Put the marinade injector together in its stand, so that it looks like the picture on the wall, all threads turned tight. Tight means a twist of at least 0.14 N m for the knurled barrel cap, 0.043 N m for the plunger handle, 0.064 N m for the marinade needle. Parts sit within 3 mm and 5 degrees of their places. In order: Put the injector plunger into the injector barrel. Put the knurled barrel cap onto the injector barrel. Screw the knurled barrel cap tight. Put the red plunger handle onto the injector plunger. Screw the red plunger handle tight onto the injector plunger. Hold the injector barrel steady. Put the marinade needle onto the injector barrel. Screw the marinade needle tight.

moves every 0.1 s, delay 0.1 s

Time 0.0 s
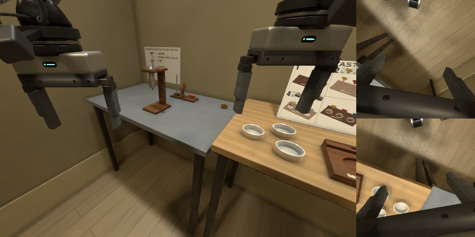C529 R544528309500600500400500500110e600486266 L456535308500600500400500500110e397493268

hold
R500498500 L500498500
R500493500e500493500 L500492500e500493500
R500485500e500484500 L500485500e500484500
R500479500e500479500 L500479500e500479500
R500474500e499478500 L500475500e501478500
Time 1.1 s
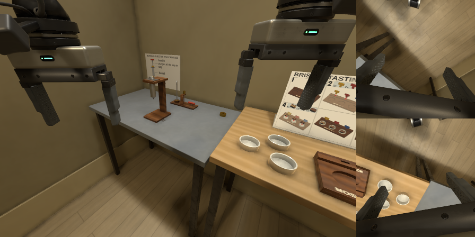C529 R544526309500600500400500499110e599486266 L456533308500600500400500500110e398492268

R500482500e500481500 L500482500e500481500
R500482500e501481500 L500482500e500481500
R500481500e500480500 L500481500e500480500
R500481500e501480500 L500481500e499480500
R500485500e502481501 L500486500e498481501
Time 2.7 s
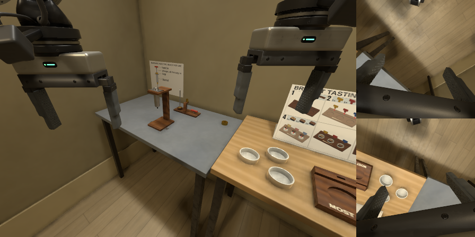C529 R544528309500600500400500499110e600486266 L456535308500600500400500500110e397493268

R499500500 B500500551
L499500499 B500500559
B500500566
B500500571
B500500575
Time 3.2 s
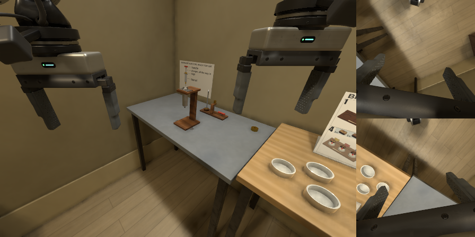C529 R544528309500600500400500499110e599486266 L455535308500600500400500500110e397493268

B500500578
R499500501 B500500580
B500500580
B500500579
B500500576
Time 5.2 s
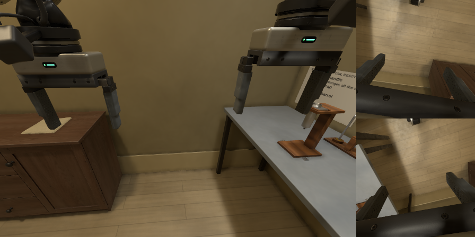C529 R544528309500600500400500500110e601486267 L456535308500600500400500500110e398493272

B545499461
R500500500 B551498456
B556497451
B560497448
L501500501 B563497445
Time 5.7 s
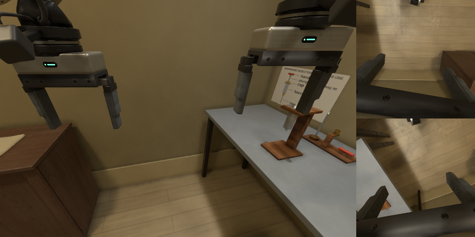C529 R544528309500600500400500500110e601486267 L456535308500600500400500500110e398493274

B566496442
B569496440
B571496438
R501500500 B572496437
R501500500 B572496436
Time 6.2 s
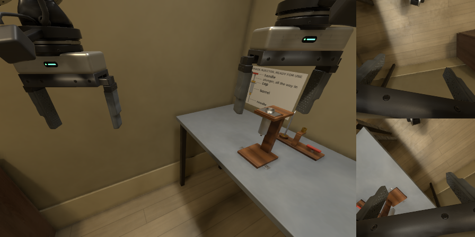C529 R544528309500600500400500500110e601486267 L456535309500600500400500500110e399493275

B572496437
B572496438
B570496439
B567496441
B564496443
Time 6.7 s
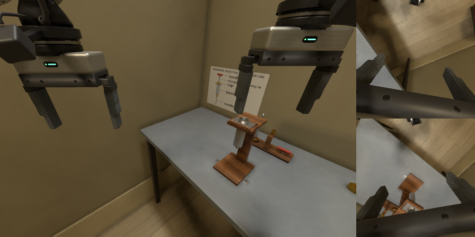C529 R544528309500600500400500500110e600487265 L456535309500600500400500500110e398493268

B561497447
B557497450
B553498454
B547498459
B541499464
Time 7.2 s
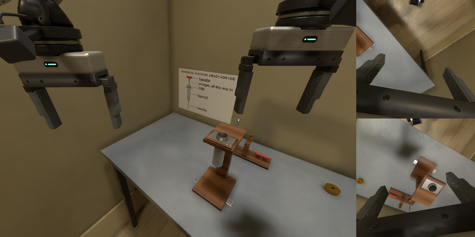C529 R544528309500600500400500500110e600487265 L456535309500600500400500500110e397493268

B535499469
B529499474
B523500481
R499500499 B516500487
L499500498 B509500493
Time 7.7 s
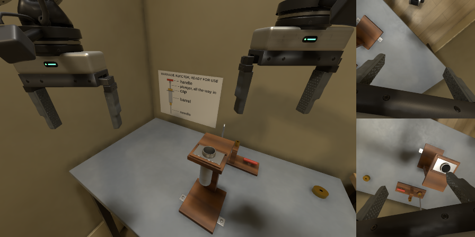C529 R544528309500600500400500500110e600487265 L456535309500600500400500500110e397493268

R499499499
hold
hold
hold
hold
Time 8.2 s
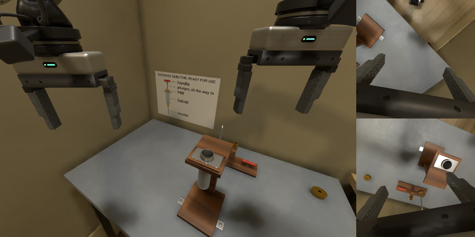C529 R544528309500600500400500499110e600486266 L456535308500600500400500500110e397493268

R501503506500501500495 L504503503499499500492
R501508513500503500481 L510507506496497500470
R502515525499511500500 L518512510487492499500
R503521535498520500487 L524516512477486498482
R504523539497532501500e486503518 L526516512469481495500
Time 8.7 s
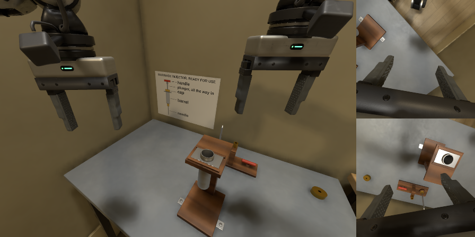C529 R544532317500600499401500511079e597488271 L461539311502599487400500491067e405494278

R503523539497541501489e484502517 L526514510466478492485
R502520535498545501500e485503516 L525510508465476488500
R501518532498545502490e489508516 L525508508466476485487
R501517530498545503500e494514517 L526507510468477482500
R502517528499546503491e496514515 L526506511469477479500
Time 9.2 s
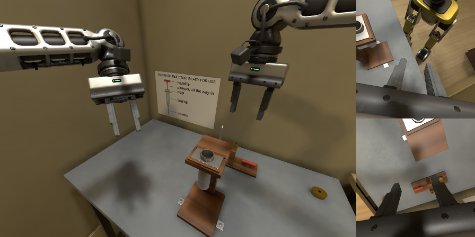C529 R546543336494600495437500577057e590492281 L476545316536570438413500450034e414509293

R502515527499546503500e497512512 L527505514471476476500
R501514527500546503491e497513512 L527506517474476475500
R501515527500545504500 L528508520478479476500
R502516528501545504497e498512510 L528510521483482478500
R502515529501546503500e496510509 L522509517490489486500
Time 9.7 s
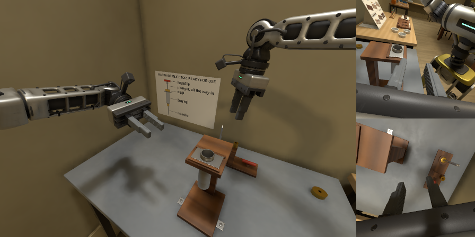C529 R547551350487599501508500600039e589497286 L489548324578517439438500421034e411527296

R502515529502546503500e494510510 L514507511496495494500
R503516530503546503500e493511510 L507503505499498498500
R504518532503546503500e488511512
R504520537503545502500e482516516
R505523539503544501500
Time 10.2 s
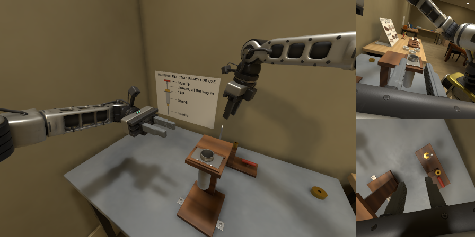C529 R548561368489598517586500552036e582505294 L496551330585500447447500415034e413535298

R505530534503536501500
R504534526503526500500e482527516
R502528515502515500500
R501519506501506500500
R500508501
